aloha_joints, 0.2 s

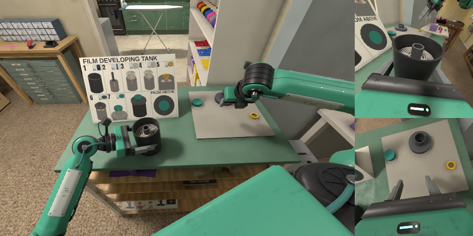R joints 68 90 -64 138 -117 84 74, 455 -439 979, 48 -22 -85, -43 -90 0, 61. L joints 26 15 -35 108 -97 64 -47, 497 -82 905, -4 -97 -26, -100 4 -1, 98. Torso joints 574. Camera 127 -37 1368, 64 -30 -71, -43 -90 0
[0.456, 0.257, -0.603, 1.893, -1.685, 1.125, -0.813, 0.89, 1.195, 1.573, -1.114, 2.402, -2.044, 1.461, 1.293, 0.56, 0.574]

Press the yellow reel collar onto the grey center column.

[0.457, 0.257, -0.603, 1.892, -1.685, 1.125, -0.813, 0.78, 1.137, 1.688, -1.147, 2.328, -2.073, 1.366, 1.305, 0.54, 0.574]
